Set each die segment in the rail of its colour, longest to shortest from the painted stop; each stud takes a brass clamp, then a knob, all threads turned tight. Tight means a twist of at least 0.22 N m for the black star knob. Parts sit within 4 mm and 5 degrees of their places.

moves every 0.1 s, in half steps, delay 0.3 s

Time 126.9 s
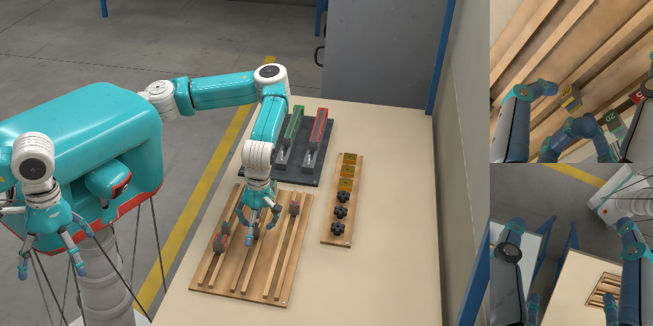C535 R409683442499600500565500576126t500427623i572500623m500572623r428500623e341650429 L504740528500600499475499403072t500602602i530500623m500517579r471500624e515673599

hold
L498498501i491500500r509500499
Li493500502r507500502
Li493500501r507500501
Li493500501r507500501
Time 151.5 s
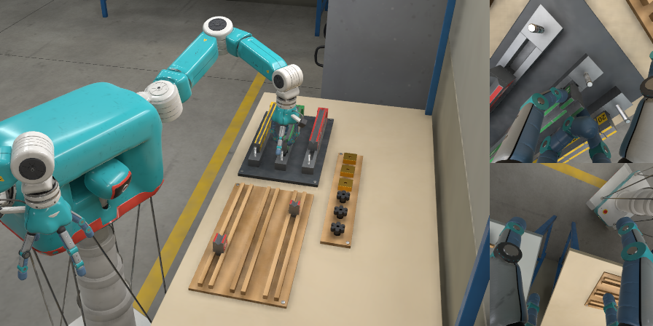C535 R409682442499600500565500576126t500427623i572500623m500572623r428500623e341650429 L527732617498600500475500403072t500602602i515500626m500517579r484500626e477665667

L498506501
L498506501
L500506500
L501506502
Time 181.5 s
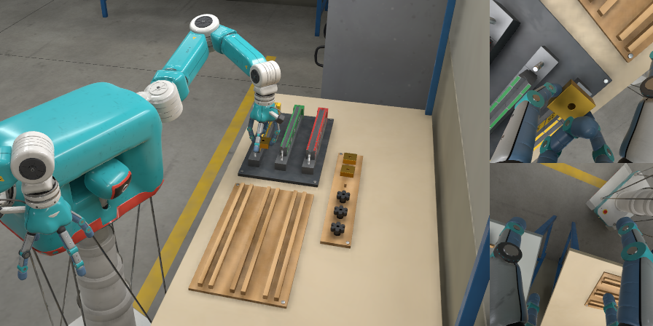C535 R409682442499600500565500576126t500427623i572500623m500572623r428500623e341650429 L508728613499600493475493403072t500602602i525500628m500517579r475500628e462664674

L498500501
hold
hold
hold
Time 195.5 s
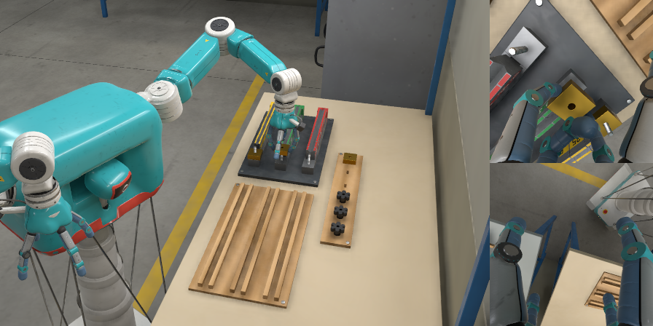C535 R409682442499600500565500576126t500427623i572500623m500572623r428500623e341650429 L525733610498600494475493403072t500602602i525500627m500517579r475500628e478665666

L498508501
L498508501
L498508501
L498508501
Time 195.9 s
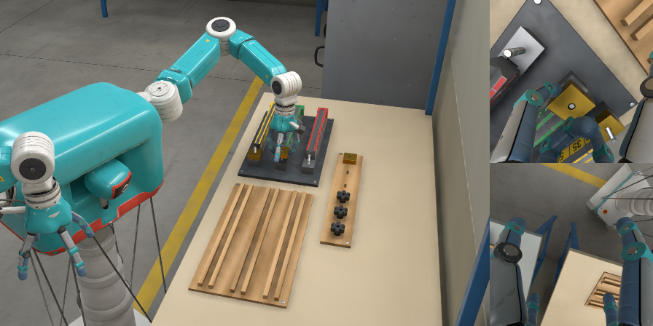C535 R409682442499600500565500576126t500427623i572500623m500572623r428500623e341650429 L525736610498600494475493403072t500602602i525500627m500517579r475500628e479665666

L498508501
L500506500
L500506500
L498508501
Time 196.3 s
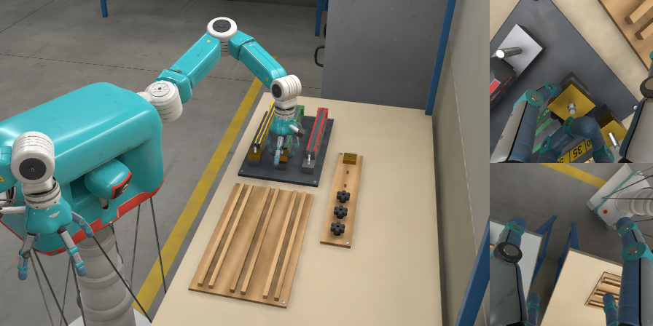C535 R409682442499600500565500576126t500427623i572500623m500572623r428500623e341650429 L525738610498600494475493403072t500602602i525500627m500517579r475500628e480665665

L498506501
hold
hold
Li499500499r501500499
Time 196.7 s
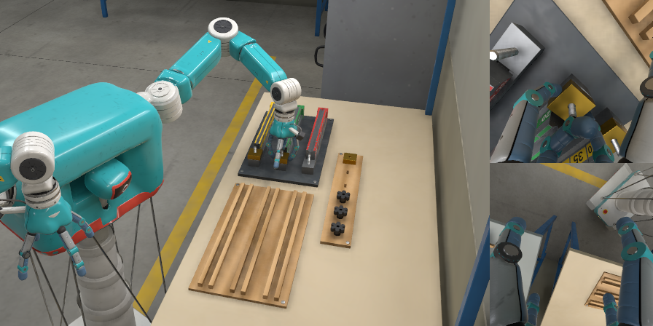C535 R409682442499600500565500576126t500427623i572500623m500572623r428500623e341650429 L525740610498600494475493403072t500602602i525500627m500517579r475500628e480665665

Li509500500r491500500
Li508500499r492500499
Li508500499r492500499
Li507500498r493500498
Li507500498r493500498
Li506500498r494500498
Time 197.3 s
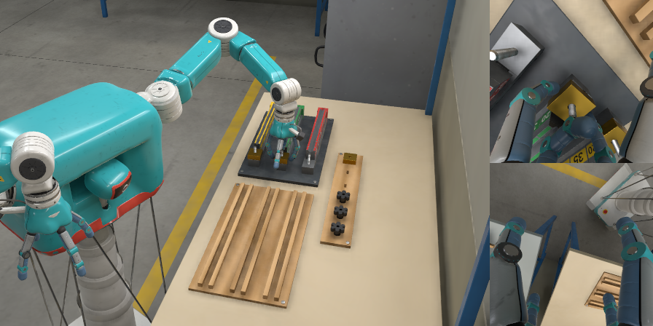C535 R409683442499600500565500576126t500427623i572500623m500572623r428500623e341650429 L525740610498600494475493403072t500602602i531500627m500517579r469500627e480665665

L500500500i504500498r496500498
hold
L498498501500498500500
hold
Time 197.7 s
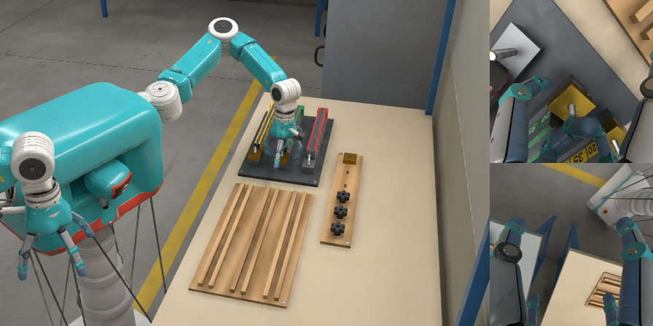C535 R409682442499600500565500576126t500427623i572500623m500572623r428500623e341650429 L525740610498600494475493403072t500602602i538500625m500517579r462500625e480665665

hold
L500480500
L500462500
L507448503
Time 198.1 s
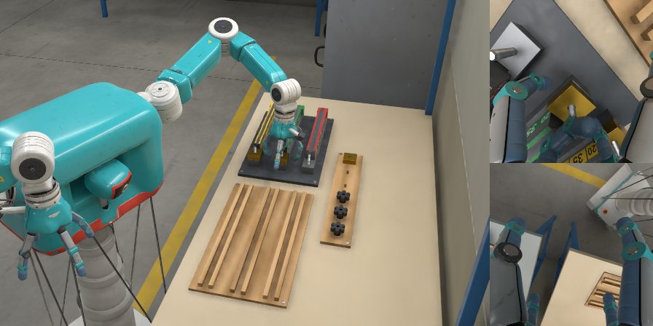C535 R409682442499600500565500576126t500427623i572500623m500572623r428500623e341650429 L525741610498600494476493403072t500602602i539500623m500517579r461500624e480665665

L519444504
L550460508
L577480513
L591492516500502500500
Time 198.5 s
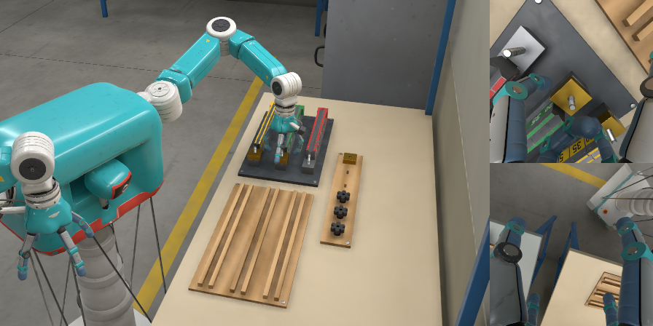C535 R409682442499600500565500576126t500427623i572500623m500572623r428500623e341650429 L526732610498600494476493403072t500602602i539500623m500517579r460500624e479664665

L592496514
L591498516
L591498516
L591498516
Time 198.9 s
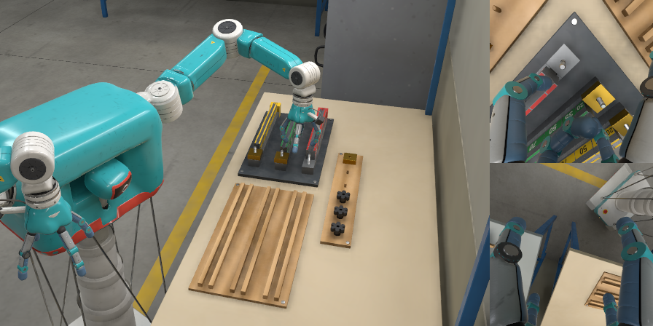C535 R409683442499600500565500576126t500427623i572500623m500572623r428500623e341650429 L544728613497600493476493403072t500602602i539500623m500517579r460500624e489666659

L591498516e553512438
L588506515
L581516512
L557536511
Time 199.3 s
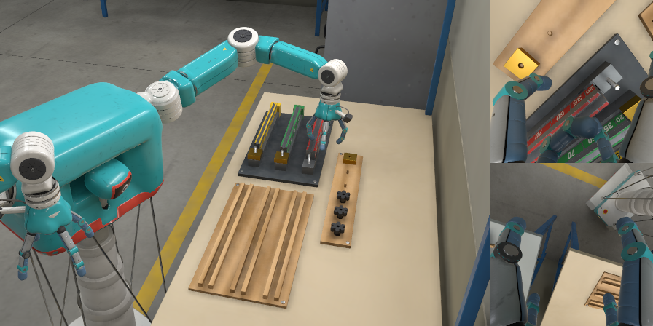C535 R409682442499600500565500576126t500427623i572500623m500572623r428500623e341650429 L564729616497600493475493403072t500602602i539500623m500517579r460500624e501669646

L534546509
L515542505499500498500
L504532502
L499516503
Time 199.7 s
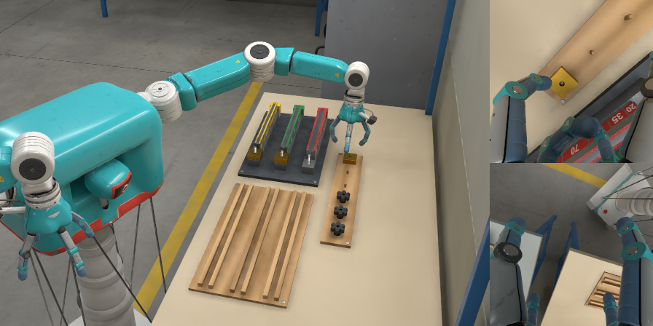C535 R409683442499600500565500576126t500427623i572500623m500572623r428500623e341650429 L579735618497600494475493403072t500602602i539500623m500517579r460500624e510676633

L498504501
hold
hold
L499510503502500499500
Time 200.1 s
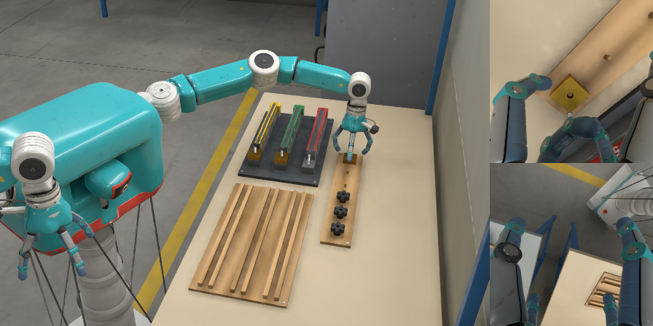C535 R409682442499600500565500576126t500427623i572500623m500572623r428500623e341650429 L580741619498600493475493403072t500602602i539500623m500517579r460500624e510678633

L498520501
L498522501502500499500
L498518501
L498514501
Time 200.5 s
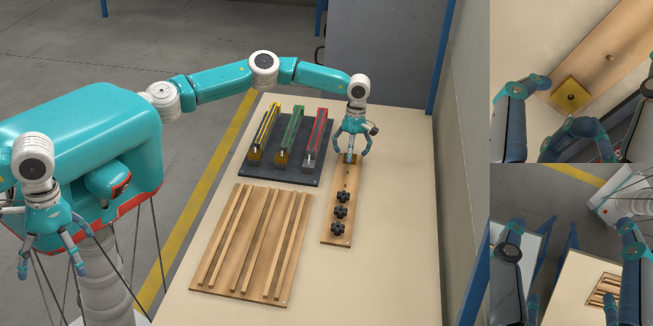C535 R409682442499600500565500576126t500427623i572500623m500572623r428500623e341650429 L580743619498600494475494403072t500602602i539500623m500517579r460500624e510679633

L500508500
hold
hold
hold
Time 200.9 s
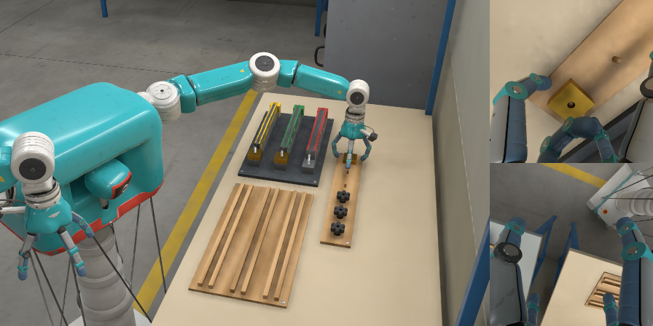C535 R409682442499600500565500576126t500427623i572500623m500572623r428500623e341650429 L580747619498600494475494403072t500602602i539500623m500517579r460500624e511680633

hold
Li491500500r508500500
Li493500502r507500502
Li493500502r507500502
Li493500502r507500502
Li493500502r507500502
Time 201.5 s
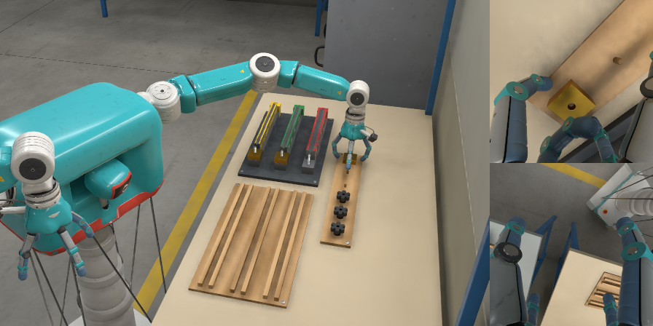C535 R409683442499600500565500576126t500427623i572500623m500572623r428500623e341650429 L580747619498600494475494403072t500602602i534500624m500517579r465500624e511680633

Li492500501r508500501
Li490500500r510500500
Li489500498r512500498
L498498501i488500497r513500497
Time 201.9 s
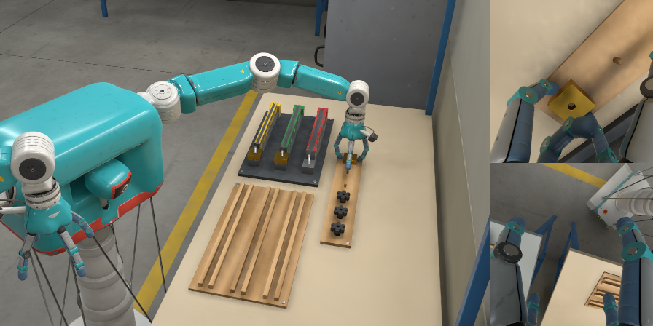C535 R409682442499600500565500576126t500427623i572500623m500572623r428500623e341650429 L580747619498600494475494403072t500602602i528500627m500517579r472500627e511680633

Li487500497r513500497
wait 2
L498488501
L498478501
L500460500
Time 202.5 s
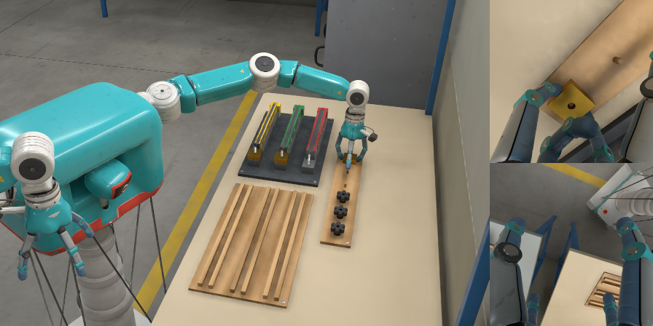C535 R409682442499600500565500576126t500427623i572500623m500572623r428500623e341650429 L580747619498600494475494403072t500602602i525500628m500517579r475500628e511680633

L499444498
L491430496
L480424494
L456438483
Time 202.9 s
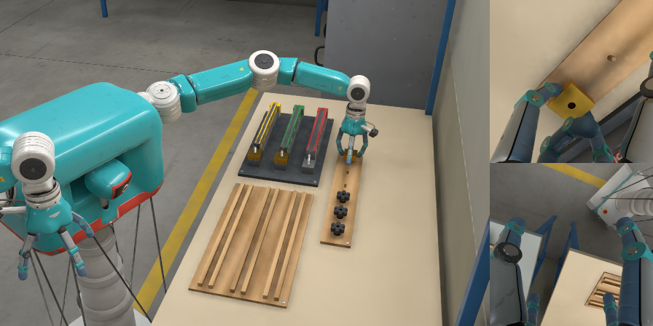C535 R409682442499600500565500576126t500427623i572500623m500572623r428500623e341650429 L580740619498600494475494403072t500602602i525500628m500517579r475500628e510677633

L431460473
L418478469
L417490467
L419496466
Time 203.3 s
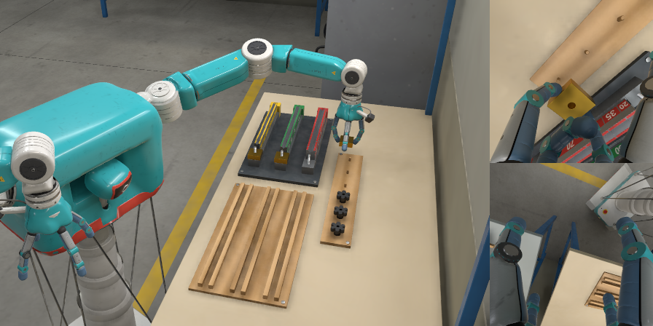C535 R409683442499600500565500576126t500427623i572500623m500572623r428500623e341650429 L571728615499600495475494403072t500602602i525500628m500517579r475500628e504670642

L421498470
L434500475
L449504480
L469510489
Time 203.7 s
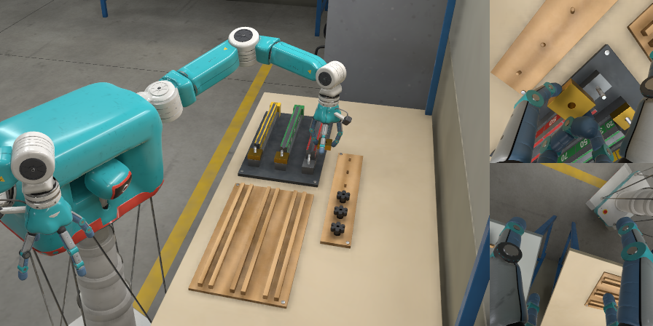C535 R409683442499600500565500576126t500427623i572500623m500572623r428500623e341650429 L554727608499600495475494403072t500602602i525500628m500517579r475500628e495666653

L485514495
L493508500
L498500501498500501500
L498496501
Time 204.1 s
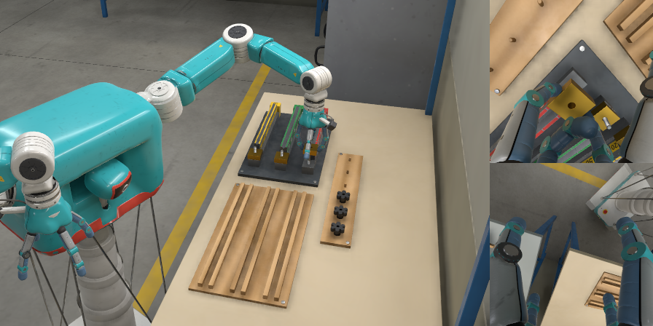C535 R409682442499600500565500576126t500427623i572500623m500572623r428500623e341650429 L546730605499600494475494403072t500602602i525500628m500517579r475500628e492666655

hold
hold
L500498500
hold
L498502501
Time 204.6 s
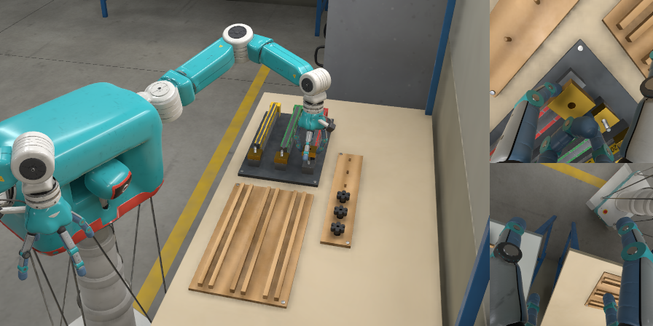C535 R409682442499600500565500576126t500427623i572500623m500572623r428500623e341650429 L546730605498600494475493403072t500602602i525500628m500517579r475500628e492666655

L498504501
L498506501
L498506501
L498508501
